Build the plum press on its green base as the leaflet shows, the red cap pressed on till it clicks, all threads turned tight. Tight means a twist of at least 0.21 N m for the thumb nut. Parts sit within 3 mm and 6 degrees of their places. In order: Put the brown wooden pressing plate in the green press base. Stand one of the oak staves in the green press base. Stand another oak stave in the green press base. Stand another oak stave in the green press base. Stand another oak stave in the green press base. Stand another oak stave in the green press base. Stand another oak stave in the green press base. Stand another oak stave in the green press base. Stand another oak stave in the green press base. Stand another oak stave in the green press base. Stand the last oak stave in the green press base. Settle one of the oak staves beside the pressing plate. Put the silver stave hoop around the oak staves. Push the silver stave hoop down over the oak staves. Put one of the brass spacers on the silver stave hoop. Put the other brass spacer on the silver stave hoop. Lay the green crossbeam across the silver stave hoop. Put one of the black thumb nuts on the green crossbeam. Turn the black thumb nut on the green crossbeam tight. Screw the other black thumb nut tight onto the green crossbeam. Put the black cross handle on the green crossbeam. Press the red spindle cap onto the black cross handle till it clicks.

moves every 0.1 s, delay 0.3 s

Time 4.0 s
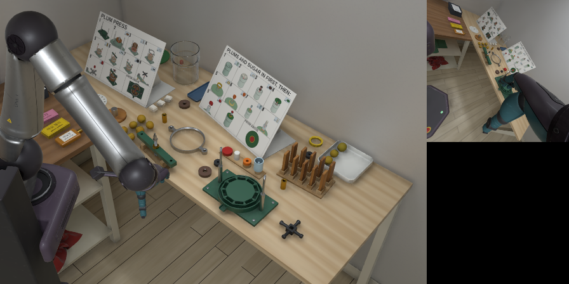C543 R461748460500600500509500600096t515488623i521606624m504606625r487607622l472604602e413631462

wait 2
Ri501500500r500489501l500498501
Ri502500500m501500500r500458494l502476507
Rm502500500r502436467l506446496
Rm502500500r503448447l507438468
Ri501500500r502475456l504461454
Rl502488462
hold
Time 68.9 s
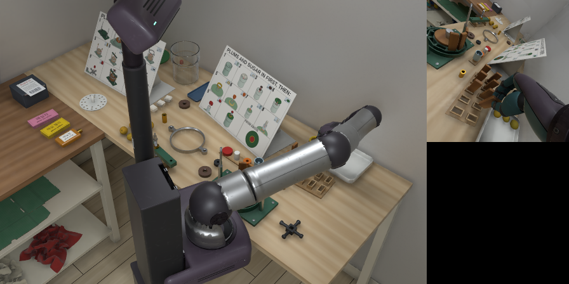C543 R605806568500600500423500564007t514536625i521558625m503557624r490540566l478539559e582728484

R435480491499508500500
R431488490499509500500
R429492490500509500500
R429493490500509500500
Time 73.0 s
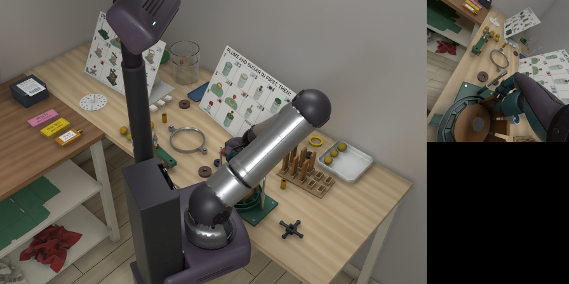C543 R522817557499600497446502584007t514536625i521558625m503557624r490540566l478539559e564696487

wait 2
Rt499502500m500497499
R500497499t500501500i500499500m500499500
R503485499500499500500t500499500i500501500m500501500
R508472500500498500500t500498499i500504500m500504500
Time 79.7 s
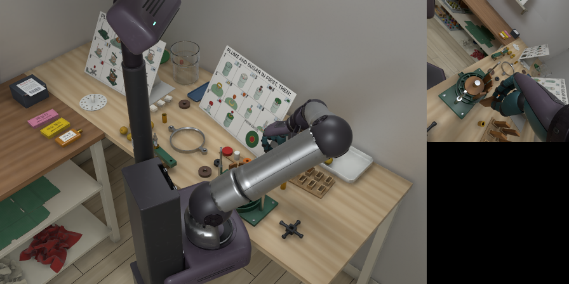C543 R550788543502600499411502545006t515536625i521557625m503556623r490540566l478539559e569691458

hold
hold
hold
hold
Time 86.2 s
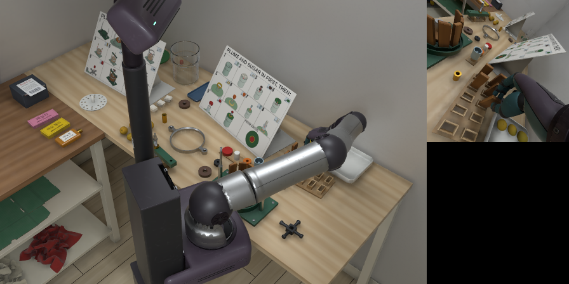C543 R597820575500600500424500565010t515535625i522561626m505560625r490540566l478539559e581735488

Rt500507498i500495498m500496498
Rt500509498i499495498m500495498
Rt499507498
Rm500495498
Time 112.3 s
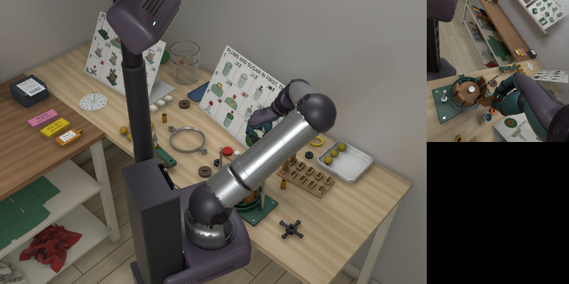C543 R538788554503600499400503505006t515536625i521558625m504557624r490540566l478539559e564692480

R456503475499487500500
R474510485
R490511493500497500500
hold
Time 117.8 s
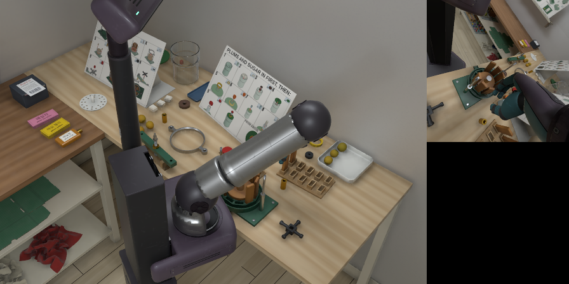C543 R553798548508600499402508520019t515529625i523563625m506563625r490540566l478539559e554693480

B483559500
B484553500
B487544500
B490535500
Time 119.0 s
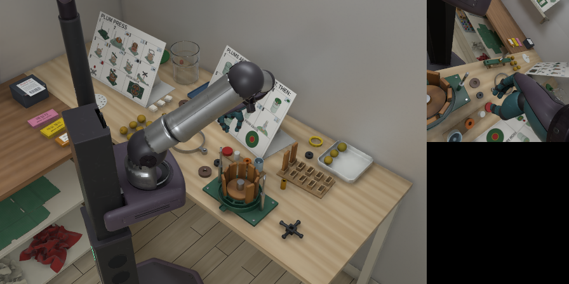C543 R521798584508600499402508520019t515529625i523563625m506563625r490540566l478539559e524694513

hold
R520504496500505501500t500501500
R540508493500510502500
R558512489501515502500
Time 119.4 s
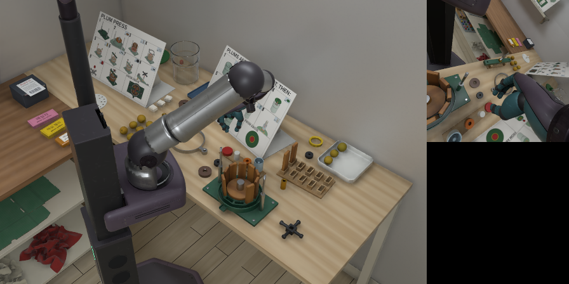C543 R521798584508600499402508520019t515529625i523563625m506563625r490540566l478539559e524694514

R564514488501517503500
R566514487501517502500
R566515488501517502500
R566515488501517502500
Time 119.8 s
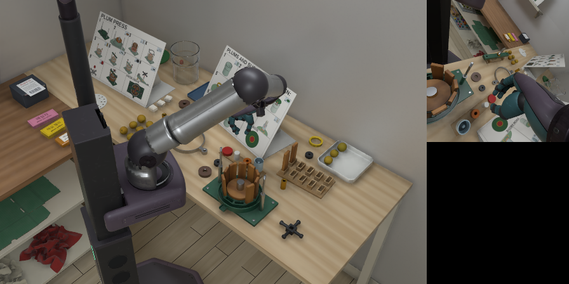C543 R535801582505600499405506532019t515530625i523563625m506563625r490540566l478539559e529699511

R566515488501518502500
R566514487501518502500
R563515488501516502500
R546517491501512501500
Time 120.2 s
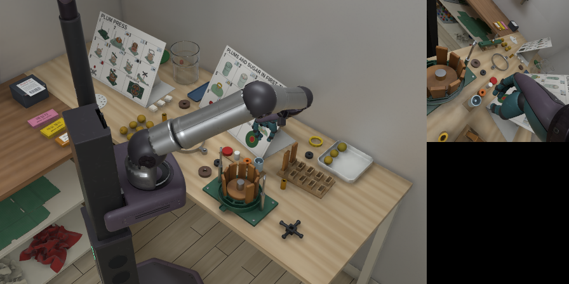C543 R556806579502600499413502549018t515530625i523563625m506563625r490540566l478539559e535709509

R526519494
R509514497
R502508499
hold
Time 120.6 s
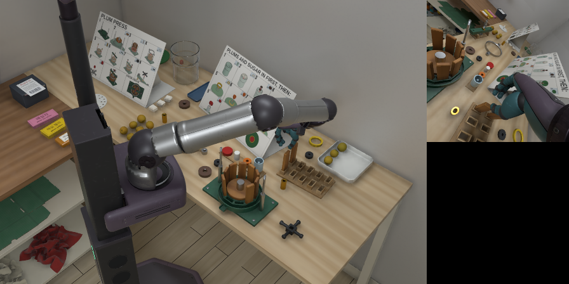C543 R572811576500600500421500562018t515530625i523563625m506563625r490540566l478539559e539719509

hold
hold
hold
R499509500
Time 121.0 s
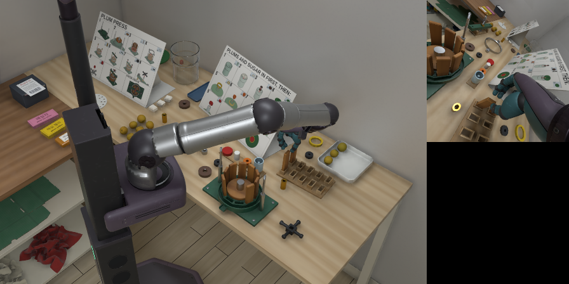C543 R573813576500600500422500562018t515530625i523563625m506563625r490540566l478539559e539721509

R499519501
R499522501
R499518500
R499510499501499500500
hold
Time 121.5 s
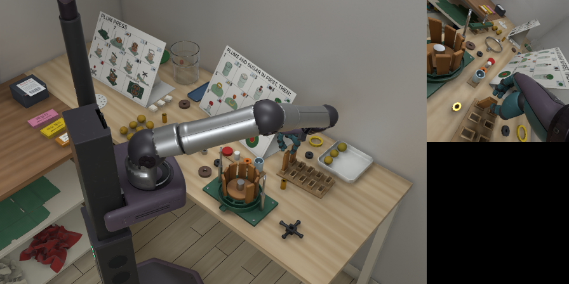C543 R573818576500600500422500562018t515530625i523563625m506563625r490540566l478539559e540723510

hold
R499500499500500500500
hold
hold
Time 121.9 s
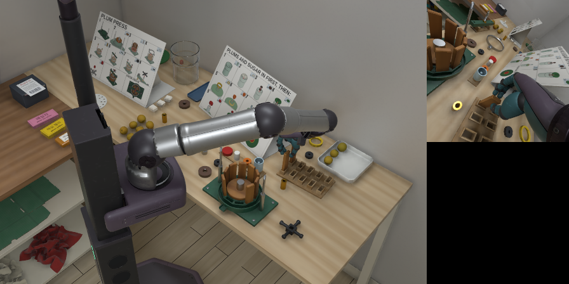C543 R573820576500600500421500561018t515530625i523563625m506563625r490540566l478539559e541725510

Rt500505500i498498500m499497500
hold
Rt501505500i499498500m499497500
Rt501505500i500498500m499496499
Rt501503500i500497500m499496499
Rm499496499
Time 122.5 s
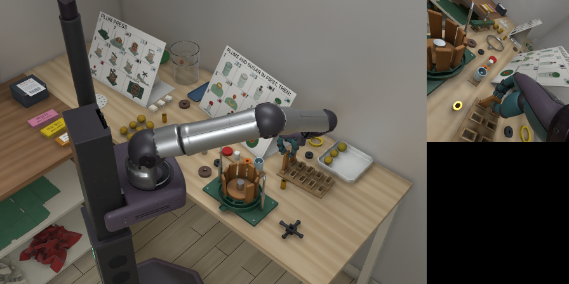C543 R573820576500600500421500562012t515535625i521562625m506561625r490540566l478539559e541725510

Rt500503499i500496499m499496499
Ri500495499m499496499
Rt499504499m500496498
Rt499505499m500495498
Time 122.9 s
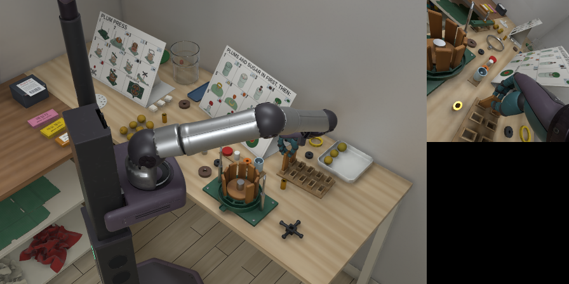C543 R573820576500600500421500562008t515536625i522559626m504558624r490540566l478539559e541725510

Rt499507498i499497499
Rm500495498
hold
hold
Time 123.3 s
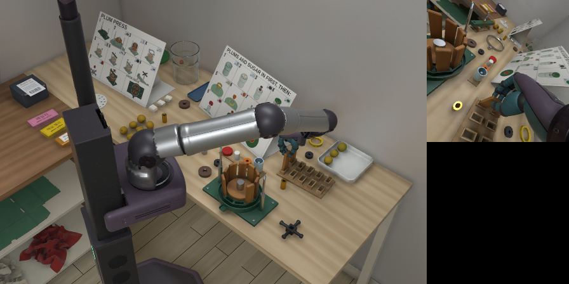C543 R573820576500600500421500562007t515535625i522558625m504556624r490540566l478539559e541725510

R500485500
R499470499500501500500
R496452496500505500500
R490443491500510500500
R482441483500516500500
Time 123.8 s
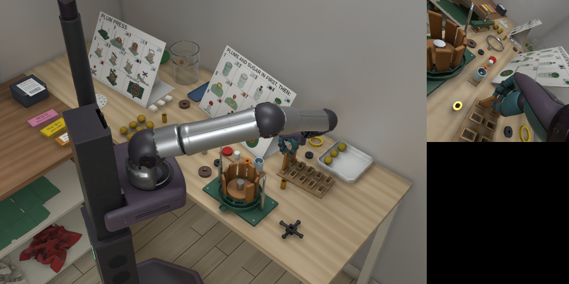C543 R573817576500600500421500562006t515536625i521558625m503556624r490540566l478539559e540723509

R474446475499520500500
R468456469499523500500
R464466465499524500500
R461475463499525500500
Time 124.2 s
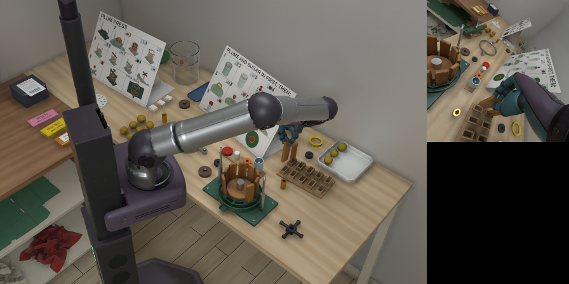C543 R569800572501600500431500572006t515536625i521558625m503556624r490540566l478539559e534707501

R459481461499525500500
R458486460499525500500
R457490459499524501500
R457493458499524501500
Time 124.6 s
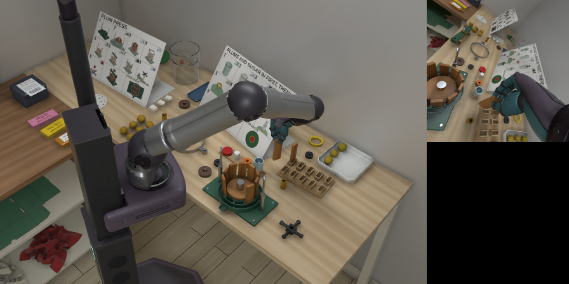C543 R558791561501600499452502588006t515536625i521558625m503556624r490540566l478539559e520690489

R457494458499524501500
R457494458499524501500
R456494458499524501500
R456494458499524501500
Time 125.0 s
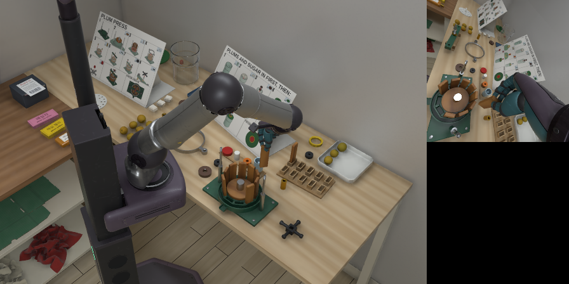C543 R545788548500600498477502597006t515536625i521558625m503556624r490540566l478539559e504678480

R459496461498523501500
R469504471499517501500
R482511484499510500500
R492512493
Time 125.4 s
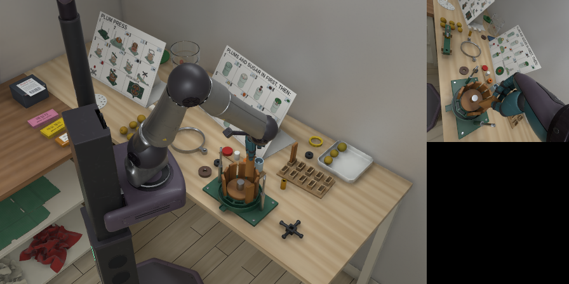C543 R532786535499600497503503600006t515536625i521558625m503556624r490540566l478539559e484669478

hold
hold
hold
hold
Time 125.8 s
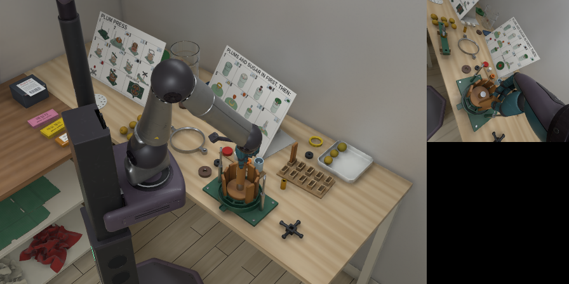C543 R527789531498600496511504599006t515536625i521558625m503556624r490540566l478539559e480668477

R500501499501494500500
R500503498501490500500
R500506498501490500500
R500511499
R500523499
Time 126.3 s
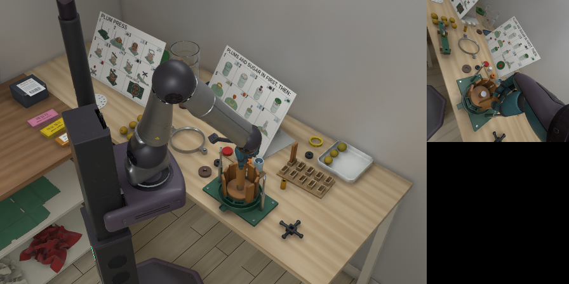C543 R527789531498600496510504599006t515536625i521558625m503556624r490540566l478539559e481668477

R500536500
R499546500
R499549500
R499543500
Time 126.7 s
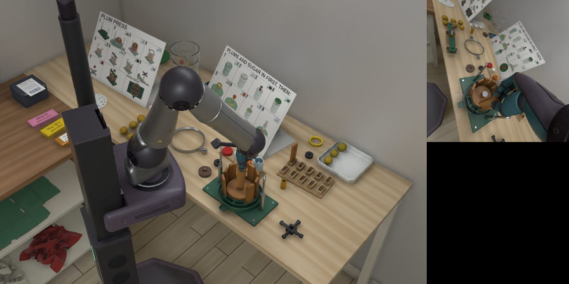C543 R527792530498600497502503600006t515536625i521558625m503556624r490540566l478539559e486671473

R499534500
R499526500
R498521500
R498519500
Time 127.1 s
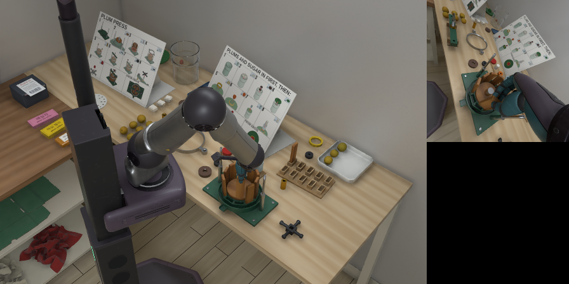C543 R527808530498600497502503600006t515536625i521558625m503556624r490540566l478539559e502684465

R499517500
R499512499
R499507500
hold
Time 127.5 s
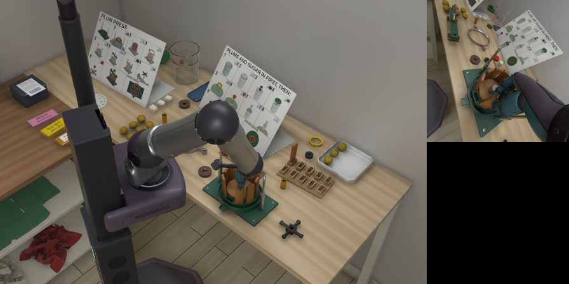C543 R527815530498600497502503600006t515536625i521558625m503556624r490540566l478539559e506688464

hold
hold
Rt499502499i500498499m501497499
Rt500501500i500499500m500499500
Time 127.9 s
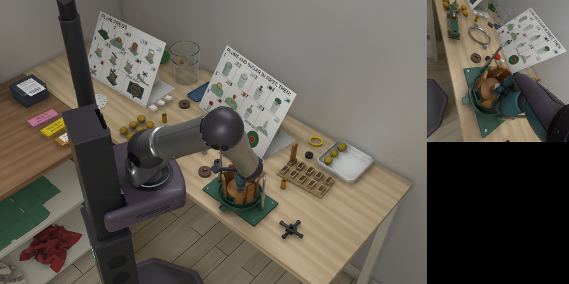C543 R527818530499600497502503600006t515536625i521558625m503555624r490540566l478539559e509691463

Rt500499500i500501500m500501500
Rt500498500i500504500m499504500
Rt500496500i499506500m499506500
Rt500494499i501506500m501508501
Rt501496499i502503500m502504501
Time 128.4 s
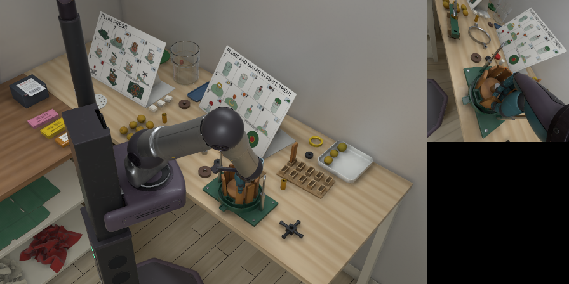C543 R527818530498600497502503600009t514534625i521558625m503556624r490540566l478539559e509691462

Rt501499499m502502501
R499497500i502500500m502500501
R501485502500498500500t500501500m501501500e491485510
R505472506500496500500e484475518
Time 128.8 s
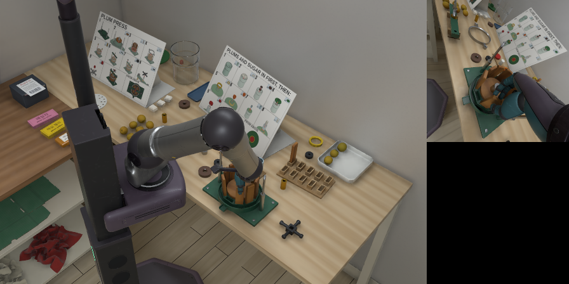C543 R527818530498600497502503600020t515529624i522564625m504563625r490540566l478539559e509691462

R518469518500490499500e494477529
R530475532501484500500m501500500e511489536
R541486542501480500500e529504540
R546494548501478500500e539515541
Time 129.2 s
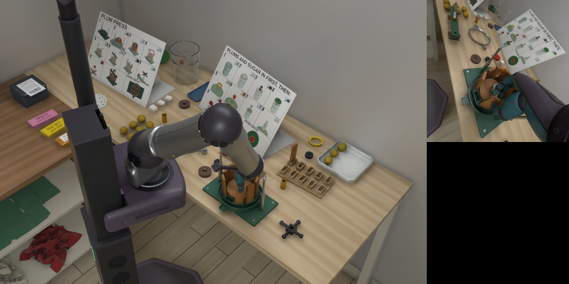C543 R528813531499600497499503600019t515530624i524564625m506564625r490540566l478539559e506686467

R548499549501477500500e542522541
R548500550501477500500
R548501550501477500500
R548501550501477499500
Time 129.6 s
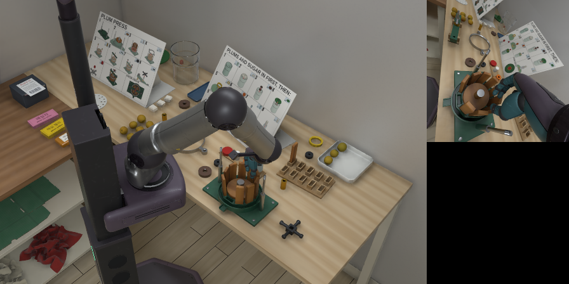C543 R539809542499600498481502598019t515530624i524564625m507564625r490540566l478539559e513687476

R548501550501477499500
R548502550501477499500
R548502550500477500500
R548502549500477500500
